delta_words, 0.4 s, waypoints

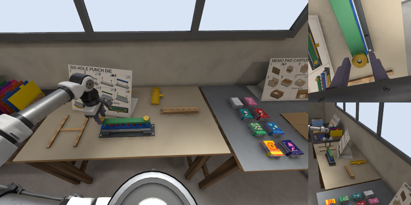R -272 482 367, 0 100 0, -5 0 -100, 39. Base. Camera 611, 0 71 71, 100 0 0

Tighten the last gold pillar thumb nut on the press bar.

R right 0 tipaway 0 close 36 B500500500
